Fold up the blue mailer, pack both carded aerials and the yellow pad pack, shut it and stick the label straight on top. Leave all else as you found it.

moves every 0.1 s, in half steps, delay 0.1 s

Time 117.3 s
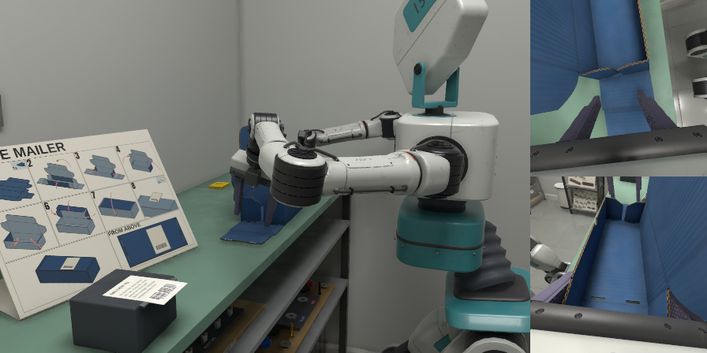C512 R518596611471557423406500535124e612546667 L492591541491592539591523467095e515544443

L495500482493500496529
hold
L500500500
hold
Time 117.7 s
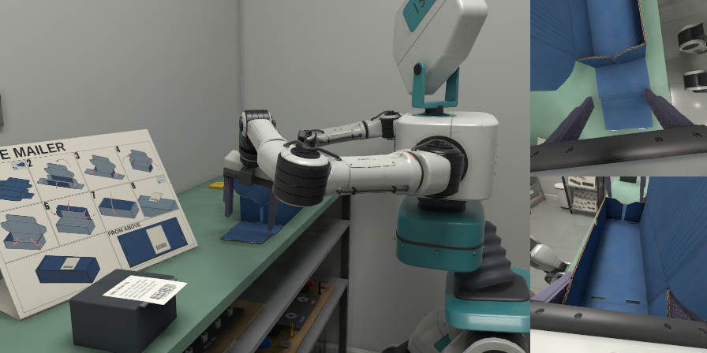C512 R518596611471557423407500535124e612546667 L491591539492593536592521466114e515543443

hold
hold
L500508492474496495500
L501514479449492491500
L495520473440492491500
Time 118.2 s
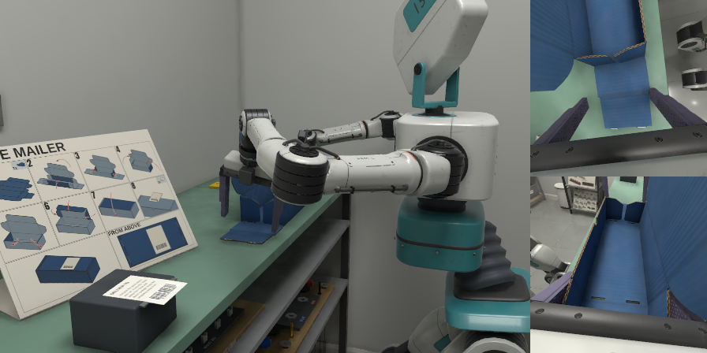C512 R518596611471557423406500535124e612546667 L491592538493595529593517466124e514542447

L490524469446496494500
L495524479467498497500
L498520493
L500518497e500500500
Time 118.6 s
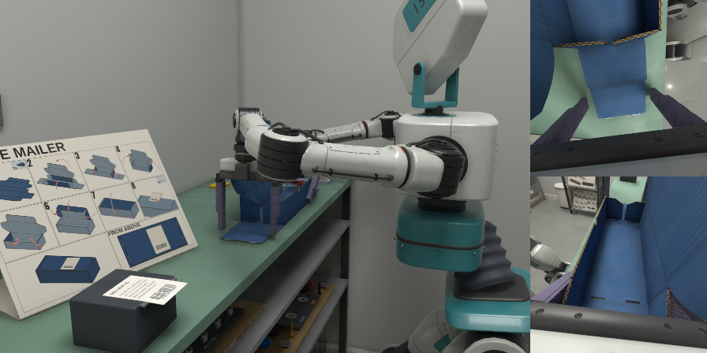C512 R518596611471557423407500535124e612546667 L490596533498600492594500467124e508538465

Re500494500 L500514500500500500471
hold
L501506501
hold
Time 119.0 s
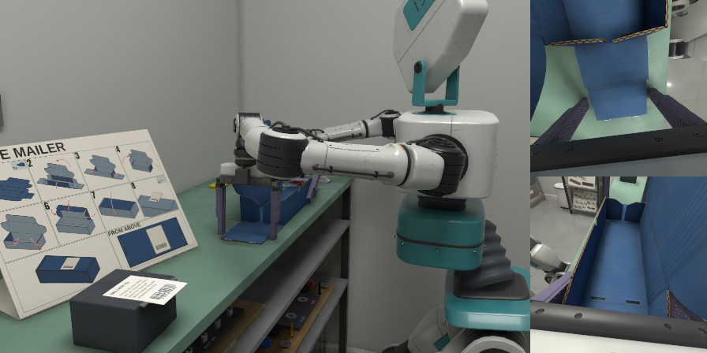C512 R518596611471557423407500536124e612545667 L490599532497600492594500467124e508537465

hold
L499506501500500500500
L499504501
L499492501
L500478503
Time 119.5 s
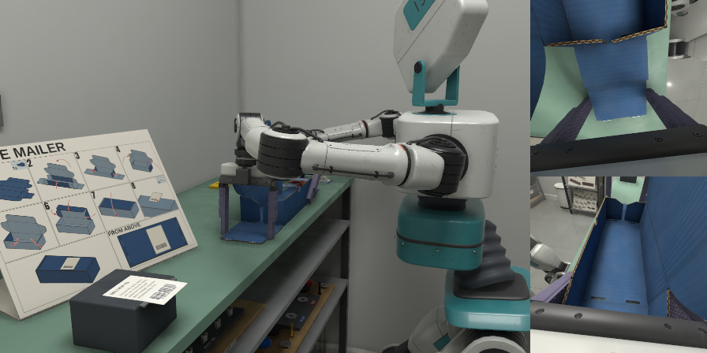C512 R518596611471557423407500535124e612545667 L490599532497600492594500467110e508537465

L502466504503500500500
L503460508504500498500
L503458514508500497500
L506460520513500495500
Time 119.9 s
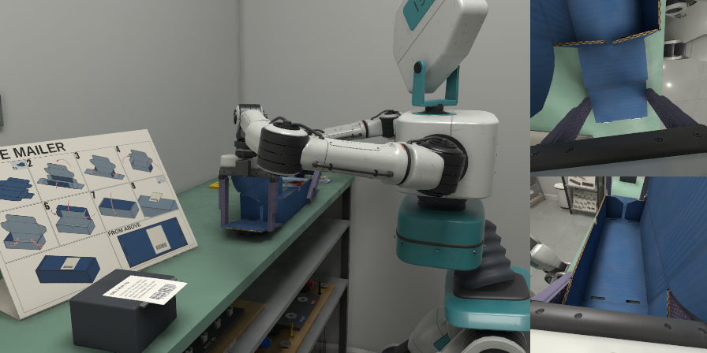C512 R518596611471557423407500536124e612545668 L490591533498600493594500467110e509534465

L509462522517500494500
L510462528520500494500
L510466531520500494500
L510472531520500494510
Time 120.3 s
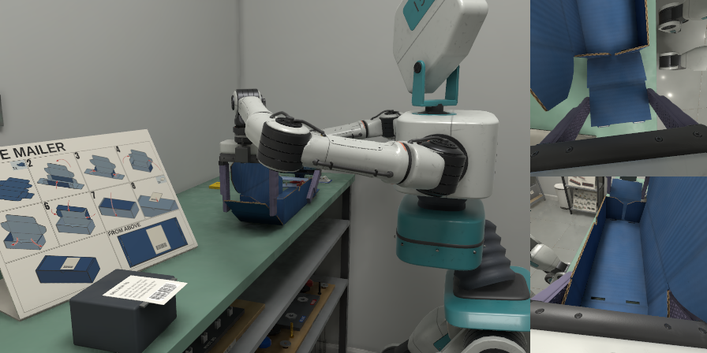C512 R518596611471557423407500536124e612545668 L492583538502600505594500467110e509533464

L506484520514500497500
hold
L500500503
hold
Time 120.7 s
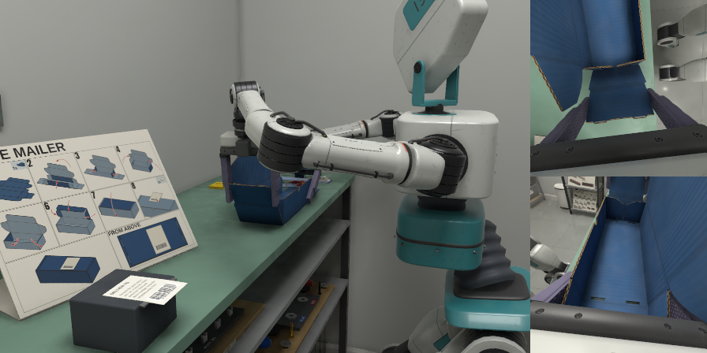C512 R518596611471557423407500536124e612545668 L493580542504599513594500466111e509533463

hold
L498496496500494500500
L490476475504464501500
L483458454510430504460
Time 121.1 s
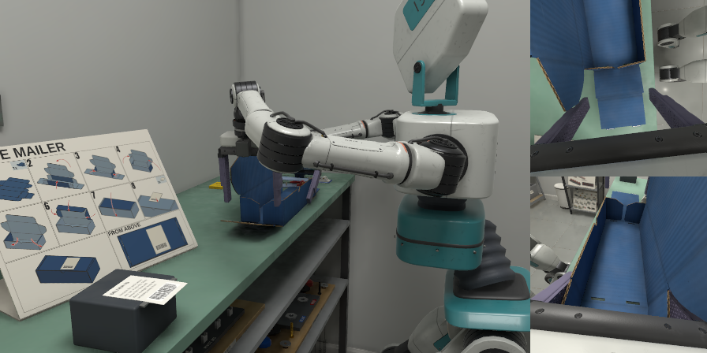C512 R518596611471557423407500536124e612545667 L493580542504599513595500468120e509533463

L478472441512406505460
L478498439512396505460
L479516440512394505500
L481522444513394507460
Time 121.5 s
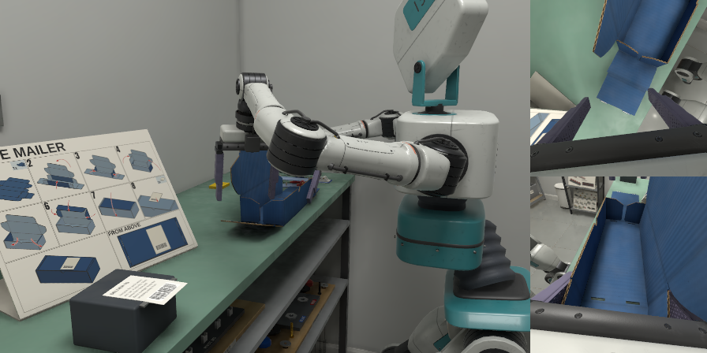C512 R518596611471557423406500535124e612545667 L488575528487597519591504542095e516533444

L485530457513392507460e521502465
L490534469512400505460
L495522482507438504460
L498506493503478500460
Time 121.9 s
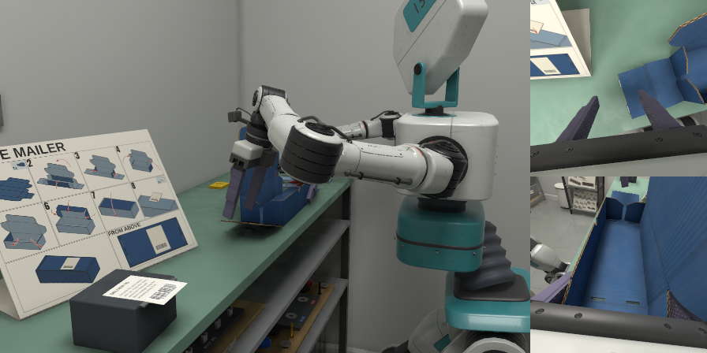C512 R518596611471557423407500535124e612546667 L485581520471595513542501591079e519533440

L500500500500496500460
L500500503500500500460
hold
hold
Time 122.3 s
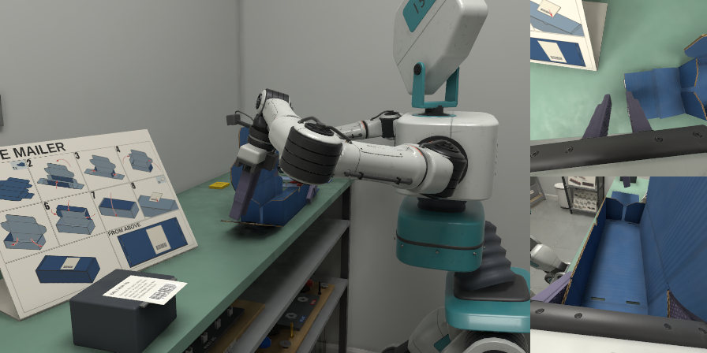C512 R518596611471557423406500535124e612546667 L485582520469594511533500594019e519533440

hold
L501504499
L500528497
L499552499
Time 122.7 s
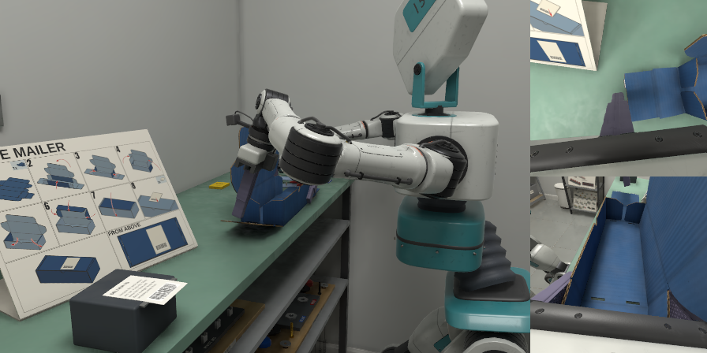C512 R518596611471557423406500535124e612546667 L485582520469594511533500594000e519533440

L497562500499502499500
L497552503498502496500
L503516514503502497500
L508476527508502497500
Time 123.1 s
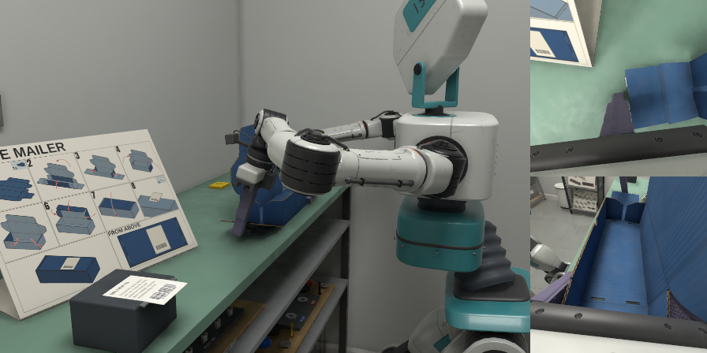C512 R518596611471557423406500535124e612546667 L484594520471595511534500594000e518538439

L513452533510502495500
L513446539513504495500
L516448545515506495500e498478511
L518448549520508494522
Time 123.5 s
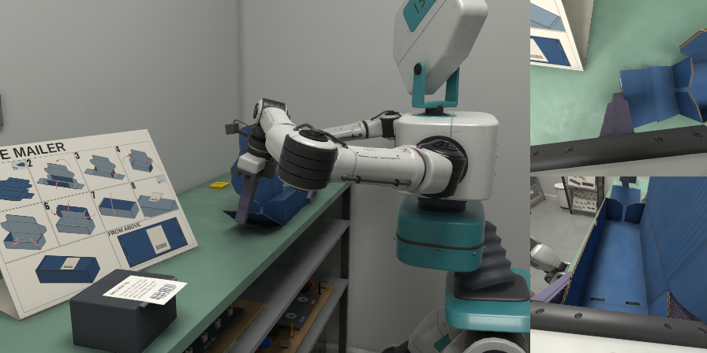C512 R518596611471557423407500536124e612546668 L486586526474595518535493593000e517536441

L518452554524508492500
L519460556525510490540
L518472552524510492540
L512482546524508492540
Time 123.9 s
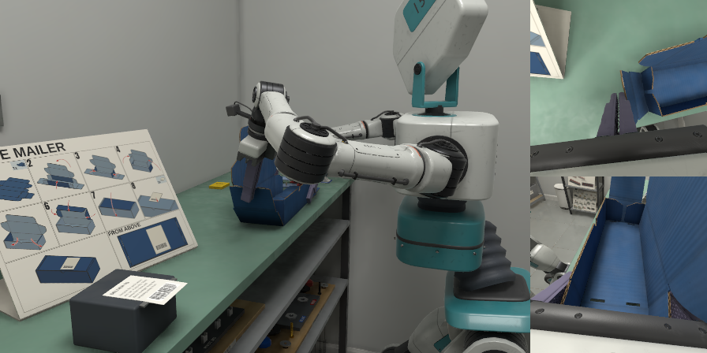C512 R518596611471557423407500536124e612546668 L490575537481592534540475588014e517534443

L509494541522508493540
L507502534520506494524
L507508531518506495500
L504514531517504496500
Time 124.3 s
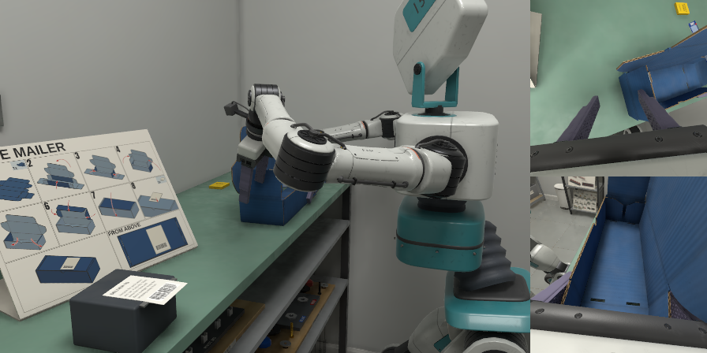C512 R518596611471557423407500536124e612546668 L493573547489585551543458580078e516538442

L507518537513504495500
L512516541510504495504
L508510529
L506504514503500500489
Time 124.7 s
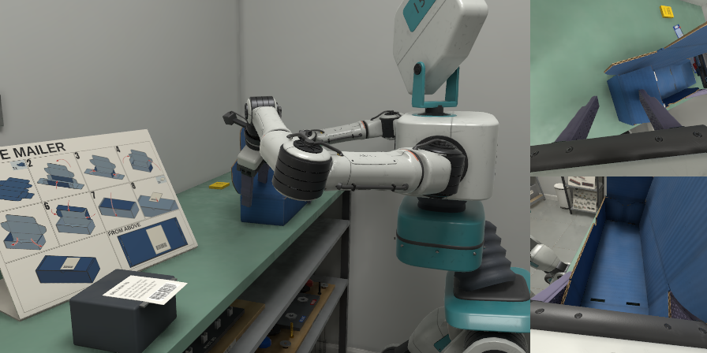C512 R518596611471557423407500536124e612546668 L495577554493581558544450575081e515541444

L508508521
L513516533499500501478
L513518536492498503500
L512520525485494505475
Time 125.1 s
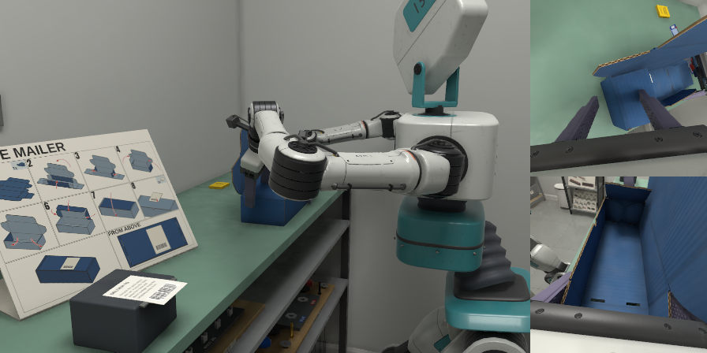C512 R518596611471557423407500536124e612546667 L496578559493580559544450574076e514541447

L508520512475490507500e484464556
L506522503466488510494
L503526497468490511500
L501532493472492510495
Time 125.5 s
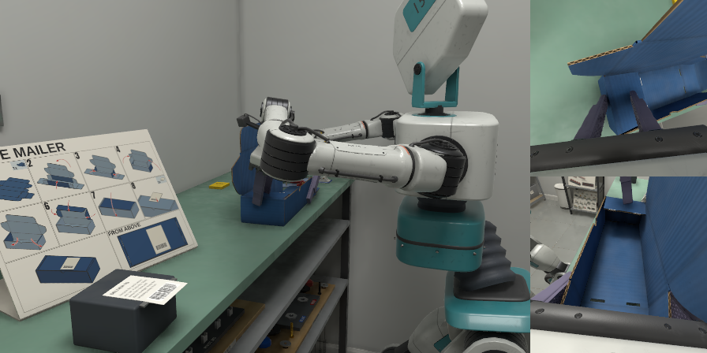C512 R518596611471557423407500535124e612546667 L499582563485589543541466585045e510535459

L500534492475492510500
L500534492475492510497
L498536493476492508500
R499500501500500500490 L498536493478492507500
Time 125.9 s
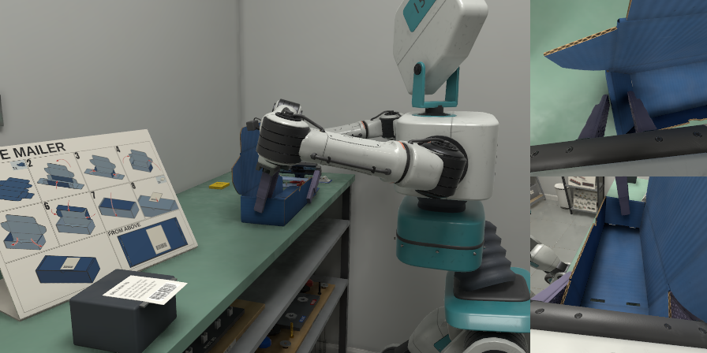C512 R518596611471557423406500535124e612546667 L499589561476594524537486592038e509531470

R499500501500500500490 L498524493483494506500
R500500500500500500490 L500508494492496506476
L500500494496498504500
L498498493
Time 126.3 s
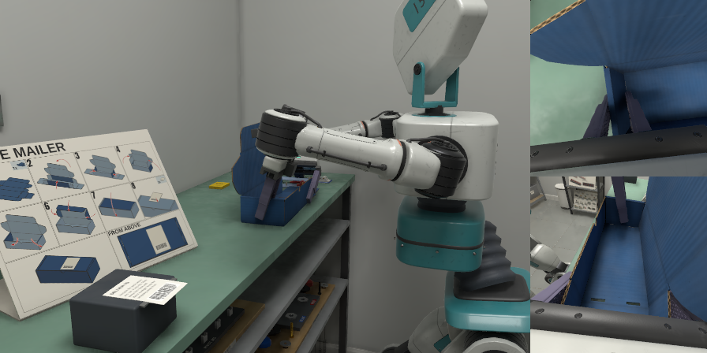C512 R518596611471557423406500535124e611546667 L499594560470595512533499594026e508530478

L498498493
L497498492
R499500501501500501493 L497498492
R500500503501500501504 L497500492497500500491
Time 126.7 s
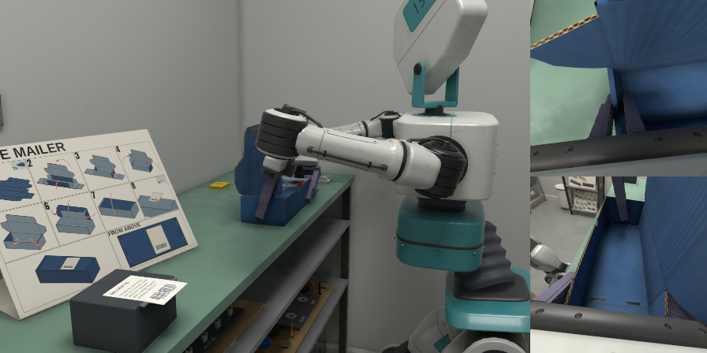C512 R518596610471557423406500535120e611546667 L498593559470595512533499594017e509529476

L497500494497500500492
L497500494499500501492
R502500504501500499500 L497500497499500501493
R500500503 L499500499499500501495
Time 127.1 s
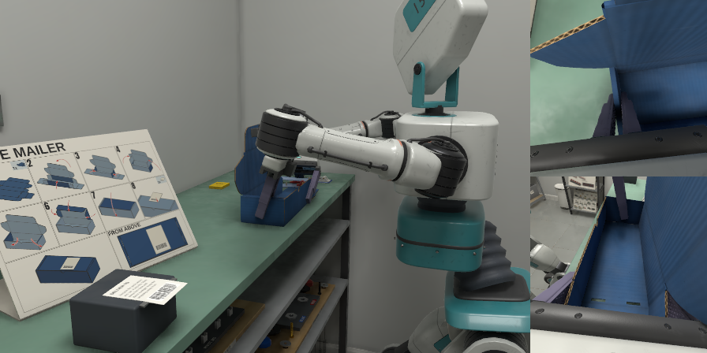C512 R518596611471557423406500535120e612546667 L498593558470595512534499594010e509529475

L499500499497500500495
hold
hold
hold
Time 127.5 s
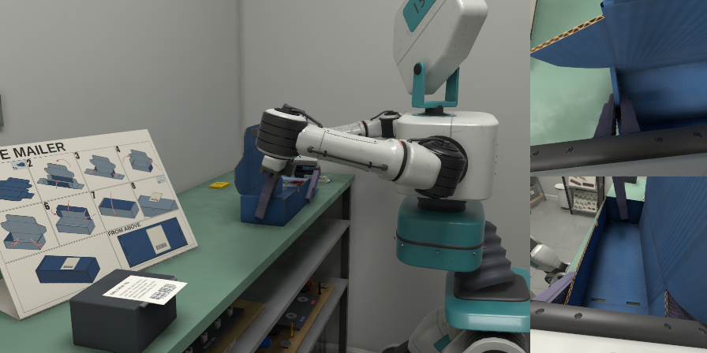C512 R518596611471557423406500535120e611546667 L498593558470595511534500594009e509529476

L499512499
L499524499
L500534497
L500544497
L501548499
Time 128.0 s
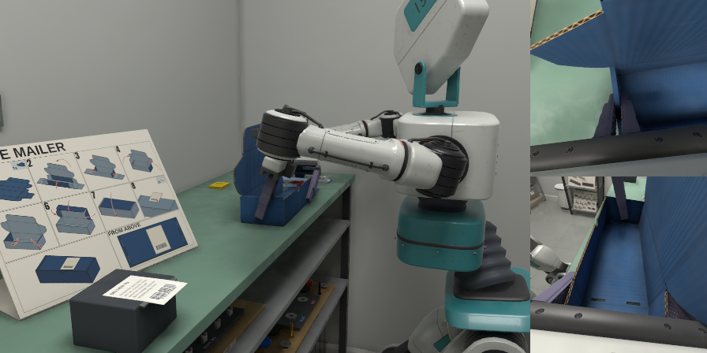C512 R518596611471557423407501535120e611546667 L498595558468594512534499594009e508530476

L501546499
L501538499
L501530496
L503518497
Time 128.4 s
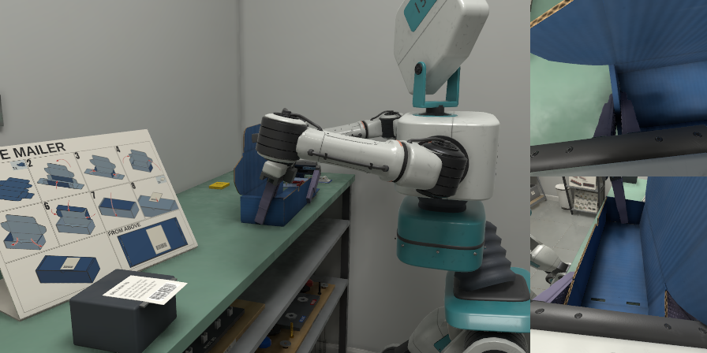C512 R518596611472557423406501535120e611546667 L498597558468594512534499594009e508531476

L503508497
L503506497
hold
hold
R499500501501502501510 L503504497
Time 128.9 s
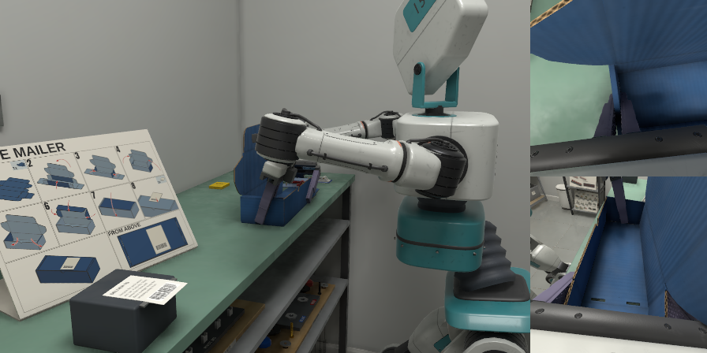C512 R518596611472557423406501535120e611546667 L498597558468594512534500594009e508531476

hold
hold
hold
R507500522511500497500
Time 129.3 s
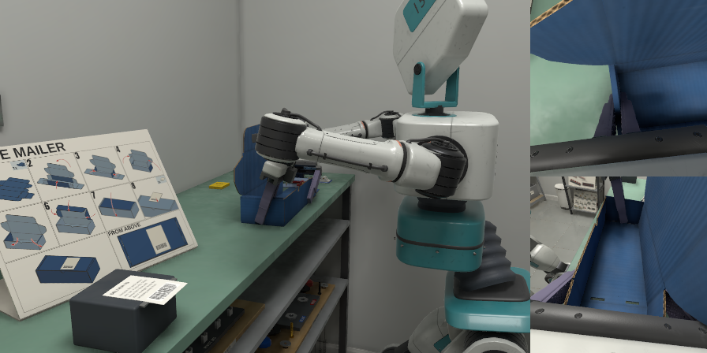C512 R518596611471557423406500535128e611546667 L498597558468594511534500594009e508531476

R518496566528498490500e508464500
R525494585540496486500
R523496573543498485500
R518500552538500486476
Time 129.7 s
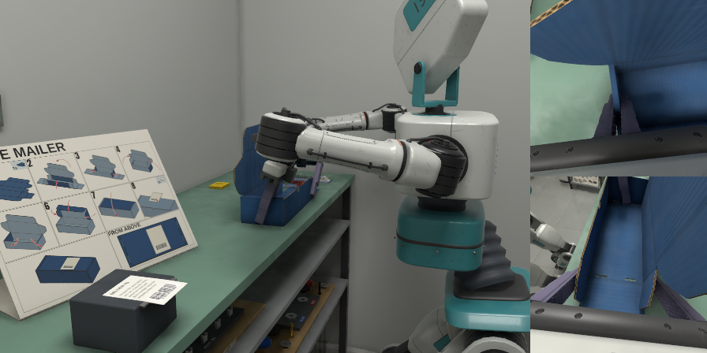C512 R523595626478577440406500534128e612538667 L498597558468594511534500594009e508531476

R513500539531500487500
R507500525521500492460
R502500513510500498460
R502500504503500500460
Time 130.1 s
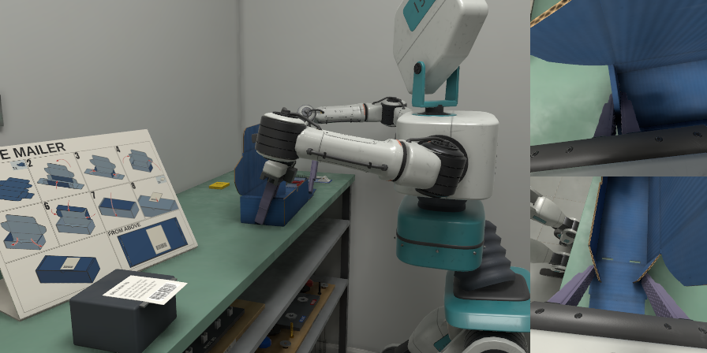C512 R525595632483587453406500534077e611534666 L498597558468594510532500595009e508531476

R500500500500500500463
hold
L501504501
R495500490502500510500
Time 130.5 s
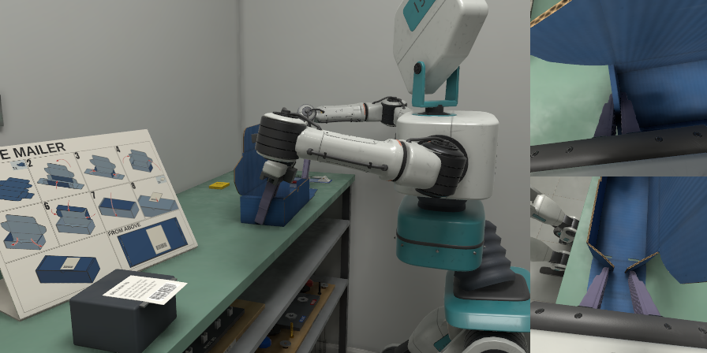C512 R525595632483587453406500534040e611534666 L498597558468594511533500594009e508531476

R489498476508500527500
R483494462518500533500
R478492450527502527500e511478497
R474494443534506513500
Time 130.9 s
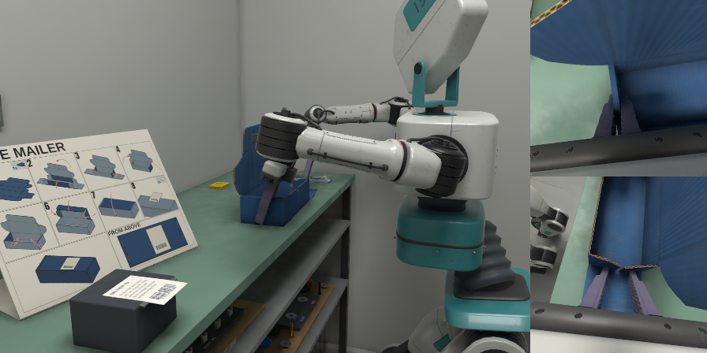C512 R522594626467587463408480534040e617535667 L497597558468594511533500594009e508531476

R472494442538510500500
R478494453531508496536
R491496478515504498500
R497500497504502498500
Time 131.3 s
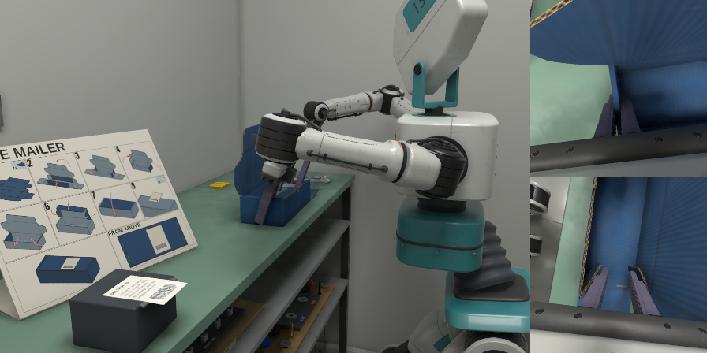C512 R517592615465593487410470532040e606523662 L497597557469594511534500594009e508531476

hold
hold
hold
R503500506496500502490
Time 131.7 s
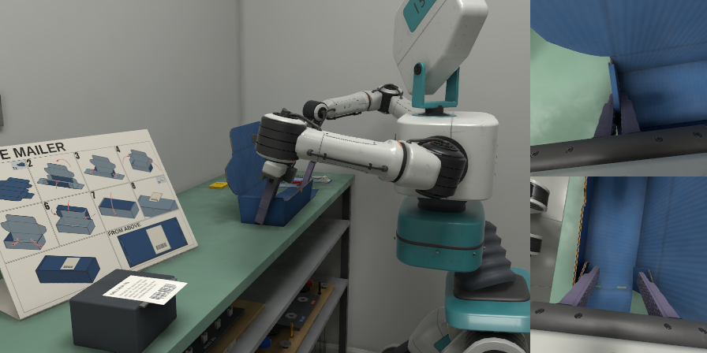C512 R517592616465593487410471533076e605523661 L498597558469594511533500594009e508531476

R506498517492498503490
R514496538487496505490
R525494564483494506500
R534494581487496499540
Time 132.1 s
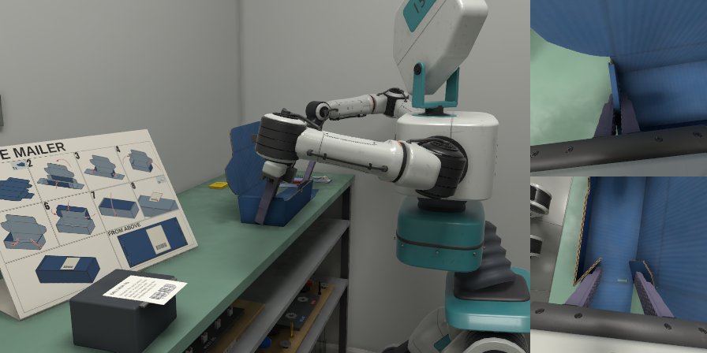C512 R520591624462590478410471533066e616529666 L498597558469594511533500594009e508531476

R538498589498500485540e531510507
R528498570503502481540e508492500
R513498533504502490540
R503500508503502497540
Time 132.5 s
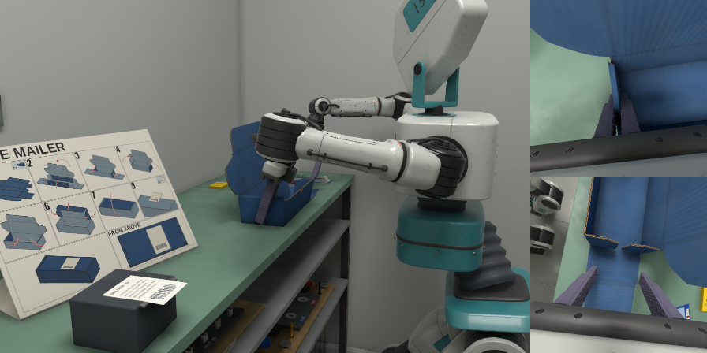C512 R527591638470593477408479533105e621530667 L498597558469594511533500594009e508531476

R500502500501500499500
hold
hold
hold
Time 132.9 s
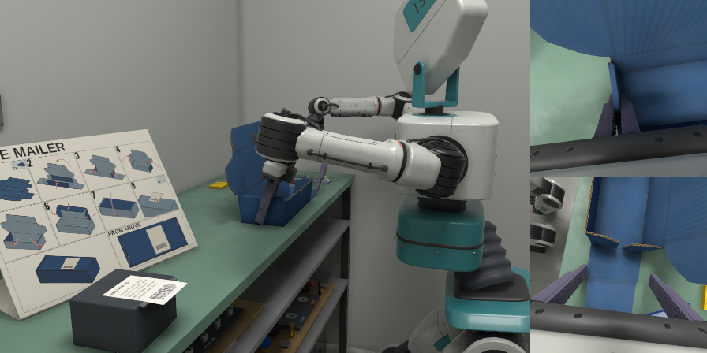C512 R527591638471593477408479533125e620530667 L498597558469594511533500594009e508531476

hold
R511506526519500479500
R523514551537498460500
R522520550542500457500
R516526539540502463500
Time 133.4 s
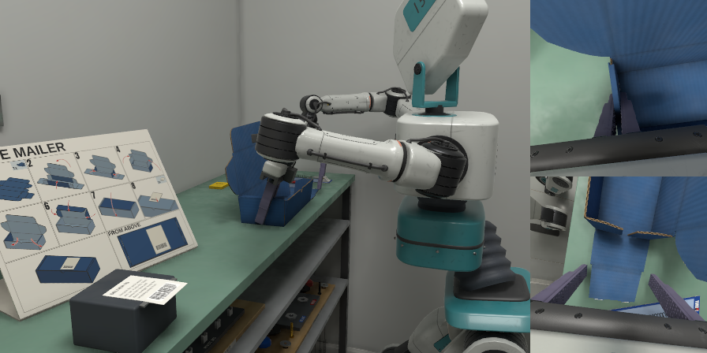C512 R530593645489599493405491530125e613526665 L498597558469594511533500594009e508531476

R508524521525502479500
R502522507510500493500
R500518503
R497514500500500500470
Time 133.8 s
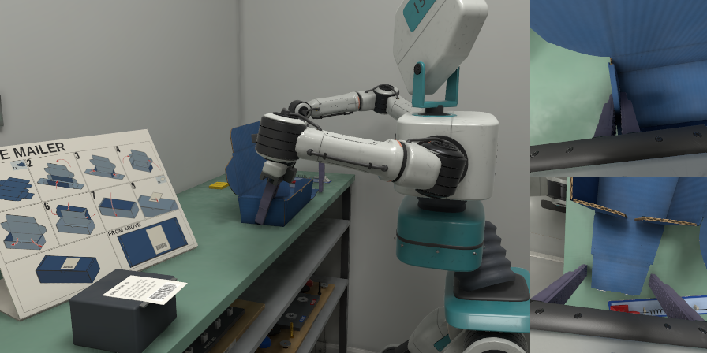C512 R532598648503600508405500530125e602523661 L498597558469594511534500594009e508531476

R500508500
hold
hold
hold
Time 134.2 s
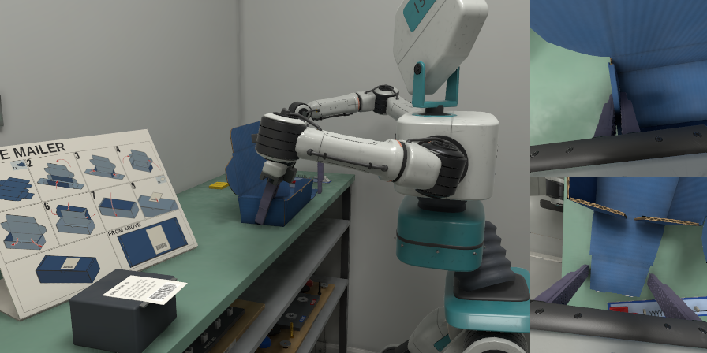C512 R531599649503600508405500530111e602524661 L498597558469594511533500594009e508531476

R501506499
R501504499
R501492499
R500478497
R498466496497500500500e503482494
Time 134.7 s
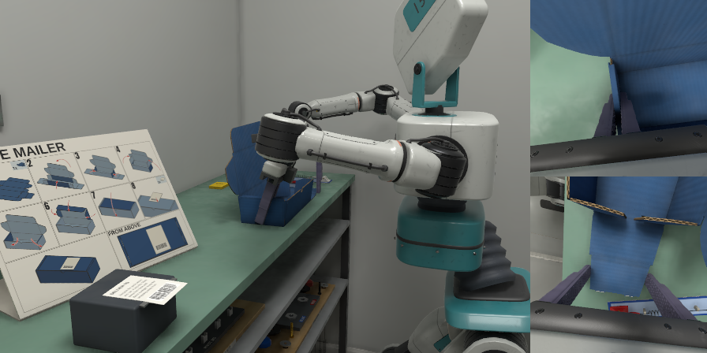C512 R531598648503600508405500530110e602523661 L498597558469594511534500594009e508531476

R497462492496500502500
R497458486492500503500
R494458480487500505500
R492458476483500506500
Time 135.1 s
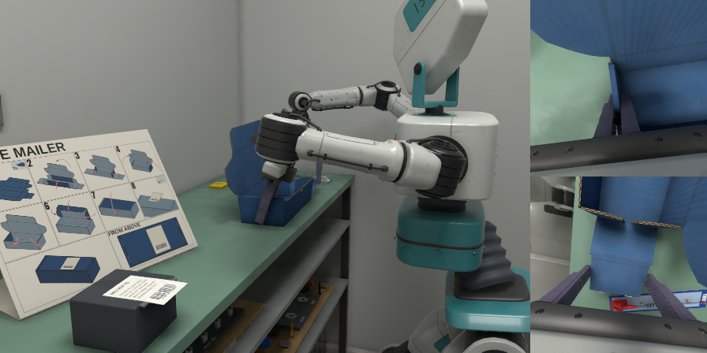C512 R531589647502600504405500531110e603520660 L498597558469594512534499594009e508531475

R490462472480500506500
R489466468479500508500
R489472468479498508510
R492484479
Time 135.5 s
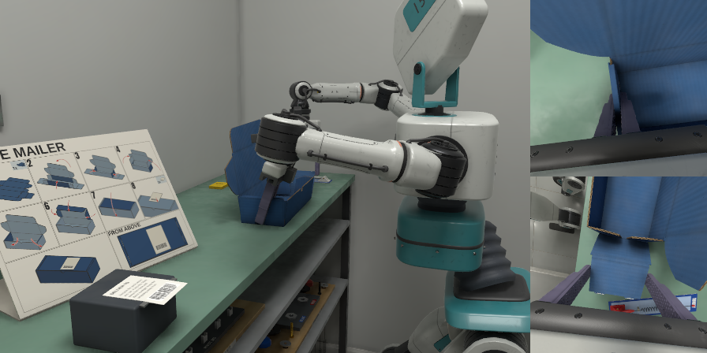C512 R529581640497599489405500531110e604520660 L498597558469594513534498594009e508532475

R498494493494498503500
hold
R500500500
R499502501500500500500
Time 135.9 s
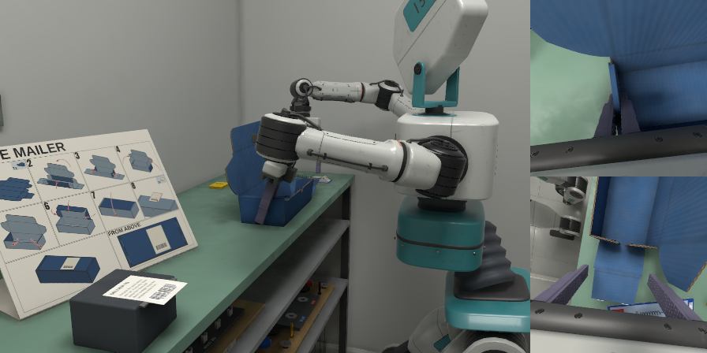C512 R528580639496599487405500530120e605520660 L498597558469594511534501594009e508531476

R500498506500506500500
R507478525499536504500
R510460548495570509460e556492513
R515472560492594512460
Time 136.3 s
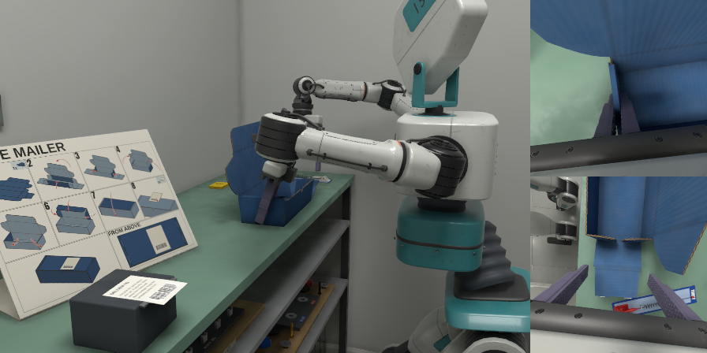C512 R530575644489599487417498555120e611520662 L498597558469594511534500594009e508531476

R518498563493604513460
R518514563495606512500
R516522556493606510460
R512530543492608512460e546516507
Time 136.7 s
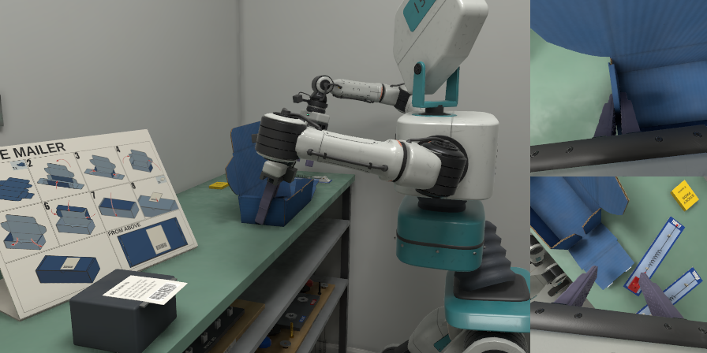C512 R533576656474596496472496596080e623523665 L498597558469594511534500594009e508531476

R510534531493600513460e530510503
R505522515496562507460
R502510504499522501460
R500502500500502500470
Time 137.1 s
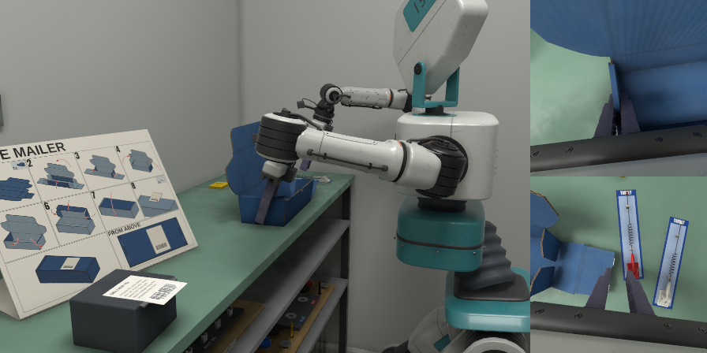C512 R535582662469594510530500595020e630526666 L498597558469594511534500594009e508531476

hold
hold
R499504501
R499528501
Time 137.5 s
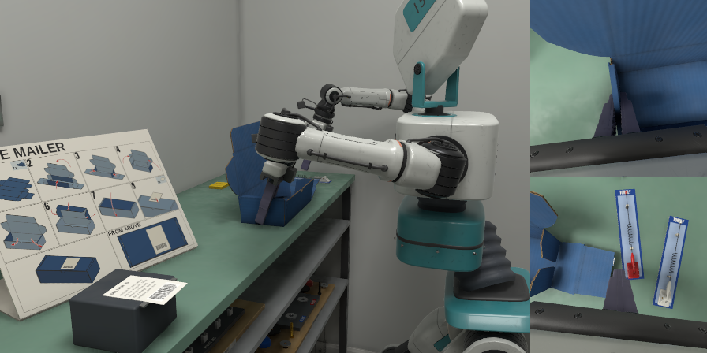C512 R535582662469594510530500595000e630526666 L498597558469594511534500594009e508531476

R499552501e499526507
R499560501500500497500
R497552500498500496500
R494516489496500499500
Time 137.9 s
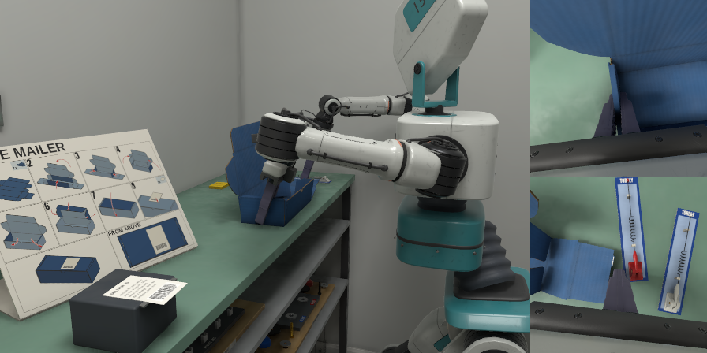C512 R535594662471595509530500595000e629530667 L498597558469594511534500594009e508531476

R490478475493498502500
R489454465492496503500
R488448459487496505500
R487446455482494505500
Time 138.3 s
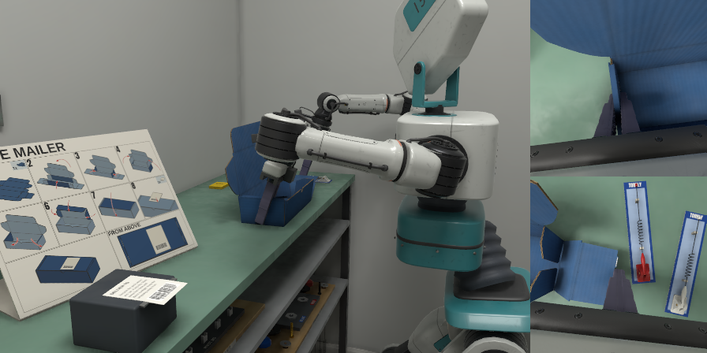C512 R533586655468595502528507596000e628528667 L498597558469594511534500594009e508531476

R485446451479492505522
R484450444478492507500
R483460441475490507540
R482472448473490508540
